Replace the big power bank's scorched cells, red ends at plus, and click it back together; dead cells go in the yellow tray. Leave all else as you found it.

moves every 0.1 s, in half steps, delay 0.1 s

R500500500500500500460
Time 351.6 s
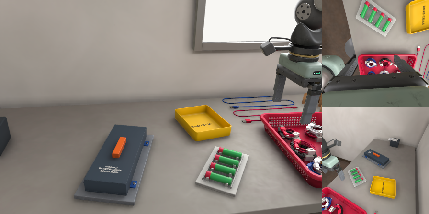C526 R580576407500600500484500599110e620471341

R489500500500496500460
R469502501500490500460
R445506503500480500470
R424506505500472500500
R408506507500468500500
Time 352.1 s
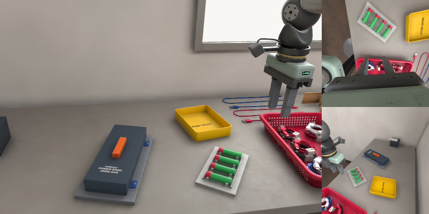C526 R569577408500600500470500595040e614472345

R401508506500464500500
R398508506500464500500
R398508506501464501500
R398508506501464501500
R401508506500464500500
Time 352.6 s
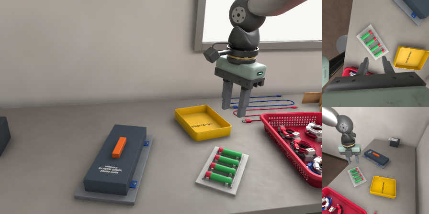C526 R541579410500600500439500580040e599478354

R398508506500464500500
R398508506499464501500
R401508506500464503500
R400508504501464501500
R398506506501464501500
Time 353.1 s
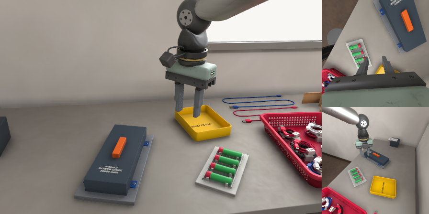C526 R516581411500600500418500557040e586487362

R398508506500464500500
R401508506500466500500
R401510506501466501500
R407518506500466503500
R415530505499470501500
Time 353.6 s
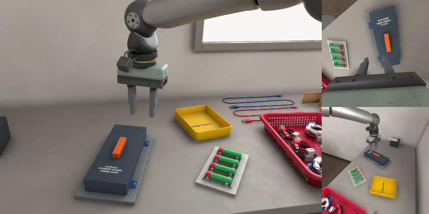C526 R486584413500600500403500523040e564510370

R442538506501480501500
R476538502501492501500
R496522502
R499510501
hold
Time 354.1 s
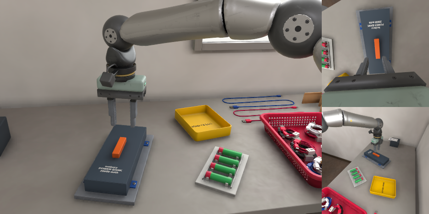C526 R478591413500600500401500514040e557520372

hold
hold
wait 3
R497512494
R491528489
R490542485
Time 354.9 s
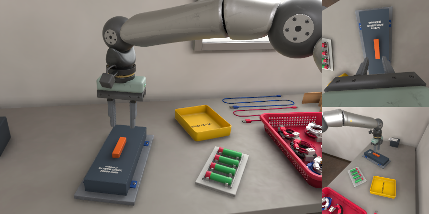C526 R477593413500600500401500514040e557521372

R491550486500498500500
R493544490
R496534496
R500528500
R500524500
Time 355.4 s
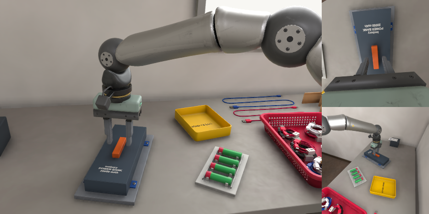C526 R476604410500600500401500513040e555524372

R500514500
hold
hold
R500500500500500500460
hold
hold
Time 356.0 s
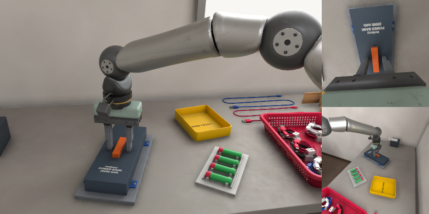C526 R476607410500600500401500513025e554525372

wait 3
R500496500
R500488500
R500478500
R501466501
R501474499
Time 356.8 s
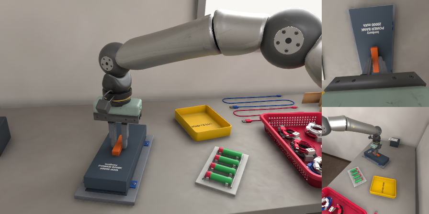C526 R476604410500600500401500513017e555524372

R500492500
hold
hold
R504484498
R511470497
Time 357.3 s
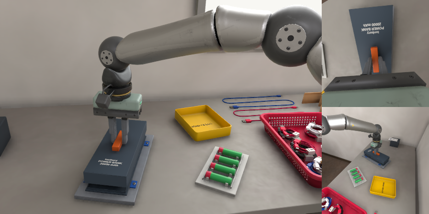C526 R476601410500600500401500513017e555522372

R538472489
R565484481
R584490475
R590498475
R590510475
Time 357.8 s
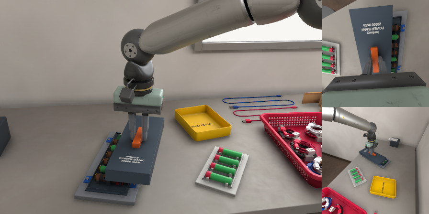C526 R494597405499600500401499513017e569503368

R583522476
R559542481
R534558491
R516554498
R506536500500502500500
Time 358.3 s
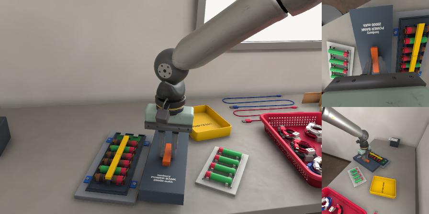C526 R508608401500600500401500513017e574498368

R500520500
R499512499500500500523
hold
hold
hold
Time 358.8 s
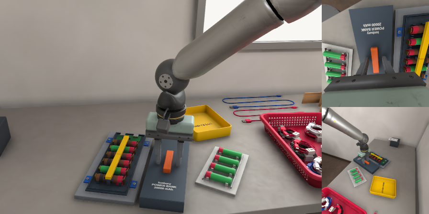C526 R508611401500600500401500514040e573499368

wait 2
R500482500
R496466502
R479454511
R457454525500500500490
R437468534
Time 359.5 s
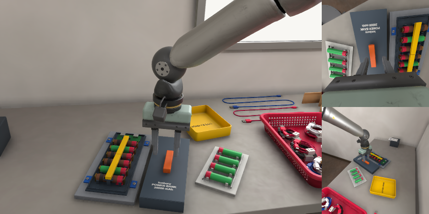C526 R503602404500600500401500514030e573499368

R425486542
R419496545
R419502545
R425510542
R436516536
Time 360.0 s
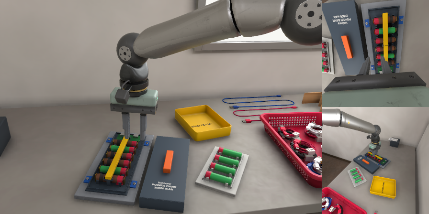C526 R482601415500600500401500514030e559520374

R462522522
R486526506
R497516500
hold
hold
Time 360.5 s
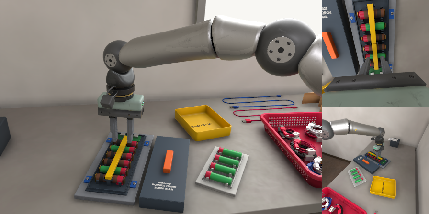C526 R477606418500600500401500514030e555529376

hold
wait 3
R501512501
R501524501
R500526500
R500520500
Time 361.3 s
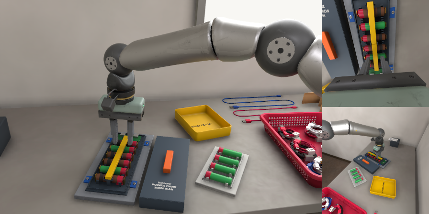C526 R477609418500600500401500514030e554530376

R500512500
hold
R500504500499498499470
hold
R500504500500500500500
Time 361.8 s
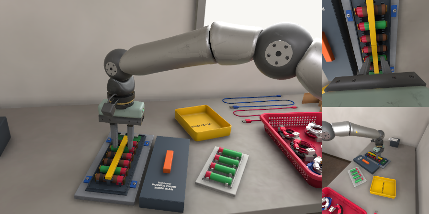C526 R477611418500600500401500513013e554531376

hold
hold
R500504500502500507500
R500504500503500514500
R500504500502500513500
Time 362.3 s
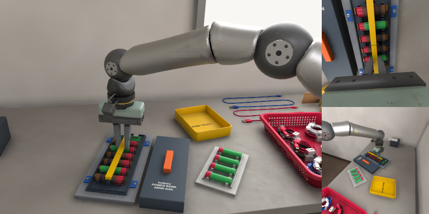C526 R477611418496600501401496513013e556527376

hold
hold
R500490500
R506474500
R533464500500500497500
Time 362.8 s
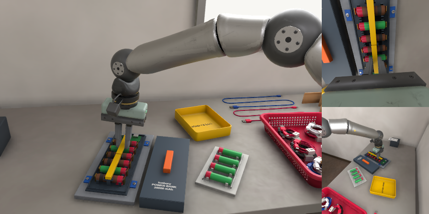C526 R477609418493600501401493513013e558524376

R561468500500500494500
R581482499498502493500
R589496499498502493500
R583512499498500493500
R569524499498500493500
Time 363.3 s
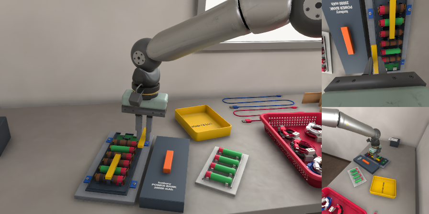C526 R496604418497600501401497514013e569508376

R540532499
R513530501
R500522500
R500510500500500500517
R500504500
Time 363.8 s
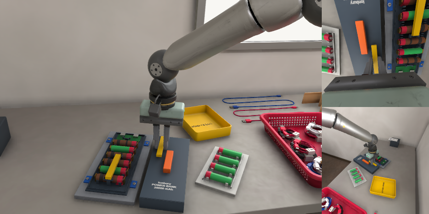C526 R503611418500600500401500514018e570508377

hold
hold
hold
hold
R500482500
R496464496
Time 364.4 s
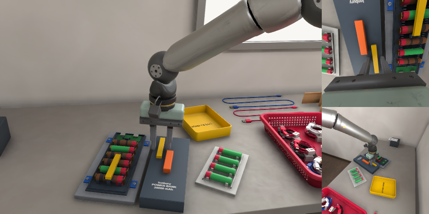C526 R503611418500600500401500514030e570508377

R478452482
R458452466
R439466454
R428486446
R423498441
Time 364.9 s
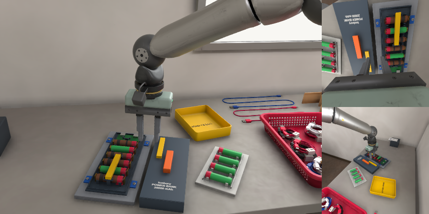C526 R492600410500600500401500514030e568506372

R426502441
R430508445
R439516454
R464524471
R487528490500498500500
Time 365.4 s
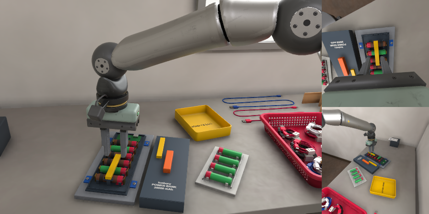C526 R474604395500600500401500514030e555518365

R499518501
hold
hold
R500500500
R500502500
R501512499
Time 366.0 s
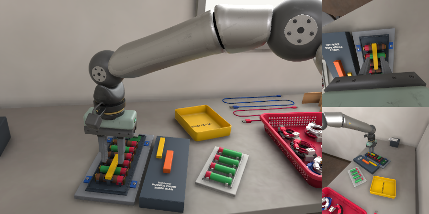C526 R473606395500600500401500513030e554519365

R501522499
R500526500
R500522500
R500514500
hold
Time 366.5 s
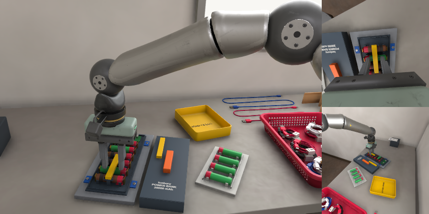C526 R474611395500600500401500513030e553521366

hold
R500504500500502500470
hold
hold
hold
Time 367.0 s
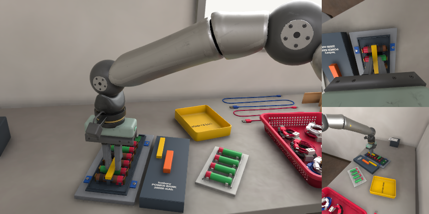C526 R473611395500600500401500514013e553521366

R501504501501500501500
R501504501502500510500
R501504501502500516500
R501506501502500510500
hold
hold
